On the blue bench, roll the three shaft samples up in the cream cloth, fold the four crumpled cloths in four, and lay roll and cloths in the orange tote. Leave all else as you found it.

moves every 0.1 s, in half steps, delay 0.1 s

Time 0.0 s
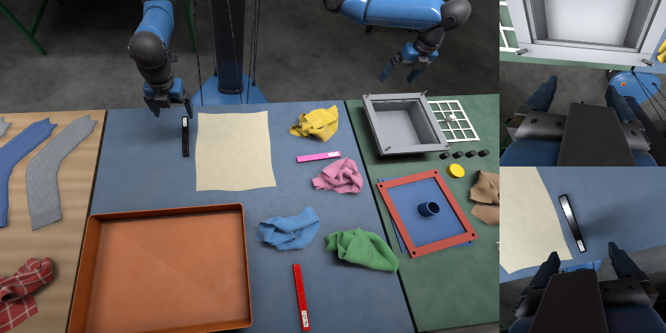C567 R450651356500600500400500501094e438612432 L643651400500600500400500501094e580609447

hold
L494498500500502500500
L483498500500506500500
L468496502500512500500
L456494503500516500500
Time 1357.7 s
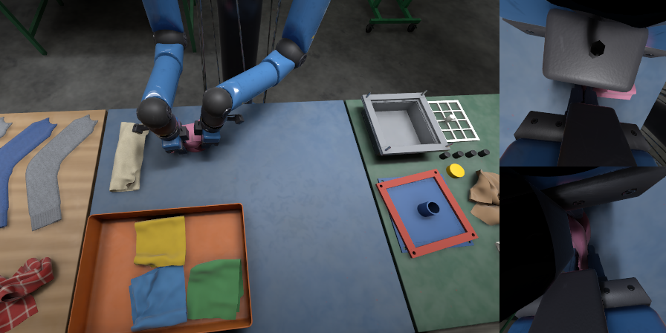C567 R453675338507599510514509401020e446628411 L472674341475597500486497599008e541626400

R500504500
hold
R500504500499500498496
hold
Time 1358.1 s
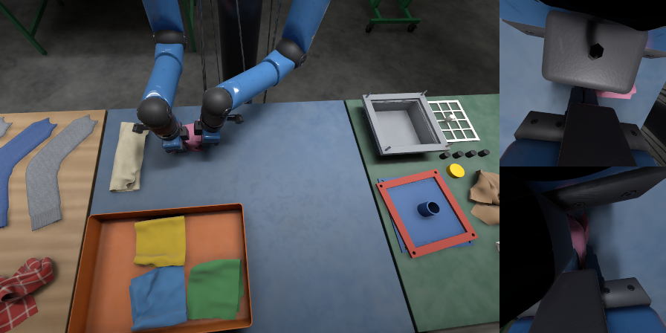C567 R453675338507599511514510401015e446628411 L472674341475597500486497599008e541626400

R500504500500500500500
R500504500500500500494
R500504500500500500494
hold
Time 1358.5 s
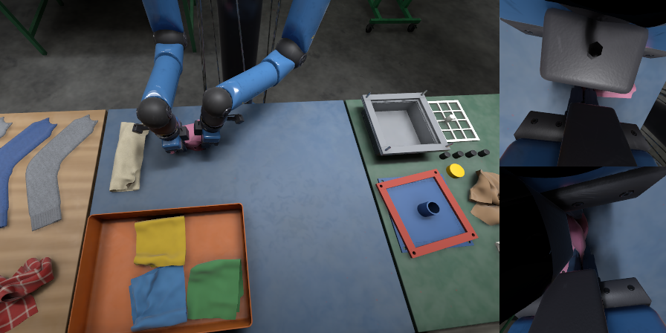C567 R453675338507599510514509401007e446628411 L472674341475597500486497599008e541626400

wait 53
R500500500497500499500 L499498498499500498500
R500494500495500498500 L499494498497500497500
R499488498491500495500 L499488498495498498500
R500482496487498494500 L501486497492498497500
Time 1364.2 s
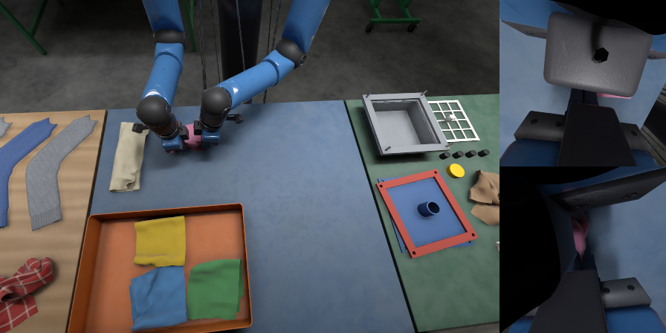C567 R453674338508599508514507401007e445628413 L472673341476597498486499599008e541626400

R501478493484498493500 L502482495491498495500
R503476492484498493500 L503480492491496493500
R504478490487496494500 L503482490491496493500
R504482490490496496500 L503486490491498495500
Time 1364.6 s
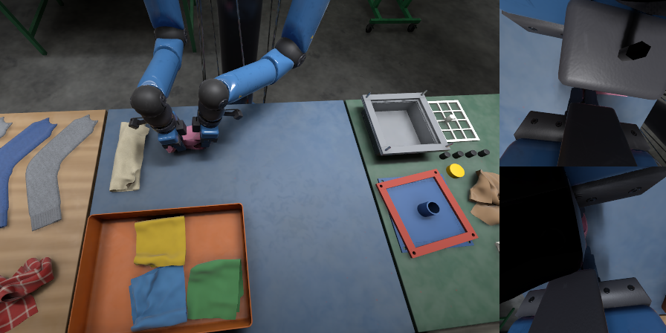C567 R454670337512599498516496401007e445628416 L472669340479597492484505599008e540626400

R503488490491498495500 L503490492494498496500
R501492493 L502492495497498497500
hold
hold
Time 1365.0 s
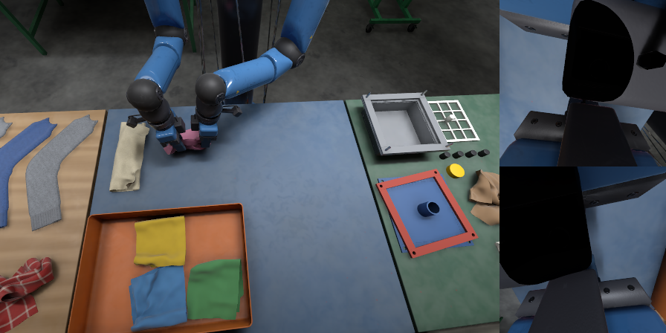C567 R454667335516599492517490402007e445628416 L473667338483598487483510598008e539626400

hold
R500498500
R501498497497498499500 L501500497498498501500
R504496494 L504498494
R508494488497496499500 L509494490497498499500
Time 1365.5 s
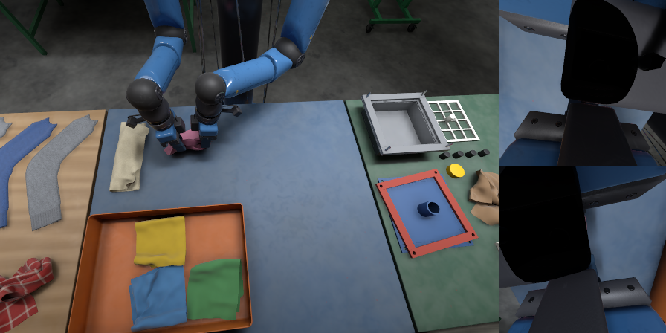C567 R454667334516598492518489402007e445628417 L473667338482597486482511598008e540626400

R512492482495496498500 L511490485495496498500
R514490477495496498500 L513490480495494498500
R517486472495494498500 L516488476494494496500
R520486468492494497500 L519486473492494497500
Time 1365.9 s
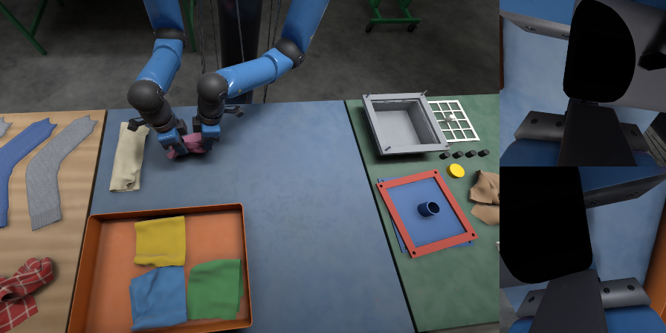C567 R457665330517598489521486403007e445628414 L475665334484597482479514597008e540626400

R520486470492494497500 L519486473492494497500
R519486471492496497500 L519488471495496498500
R518488469 L518488469495498498500
R518490469495500498500 L518490469495500498500
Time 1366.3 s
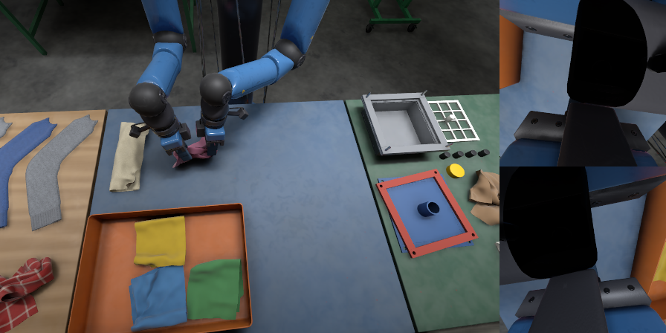C567 R461662323520597485524480405007e446628409 L480662328487596477476519595008e540626398

R520490468495500498500 L520490468495500498500
R520490468495502498500 L520490468495502498500
R518488469495504498500 L520492468495504498500
R519490471495504498500 L519492467495504498500
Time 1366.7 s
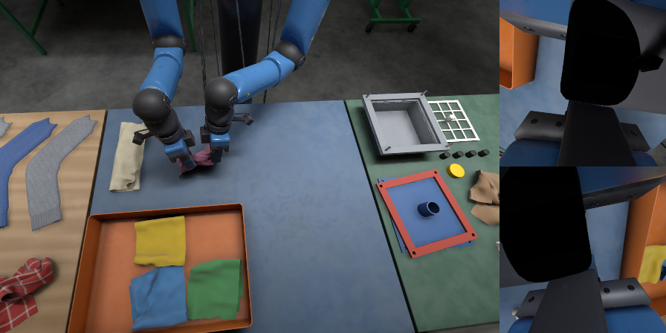C567 R466660316521596481523477405007e446628404 L484660321488596474478523595005e539625396

R518490469495506498500 L519492467495504498500
R516492470496506500500 L519492467495506498500
R516492470496506500500 L518492465496506500500
R514492471497506497500 L516492465497506499490
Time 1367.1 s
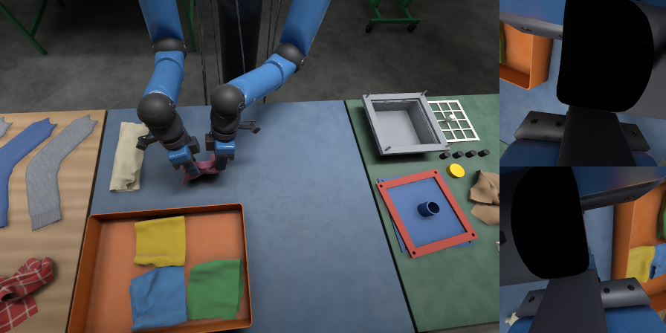C567 R470658309521595477518473405007e448627398 L488658312488595470482527595005e539625393

R513490469497506497500 L516490465497506499500
R513490469496508500500 L514490464496506500500
R511490468496508500500 L514492464496508500500
R509488468496508500500 L511490463496508500500
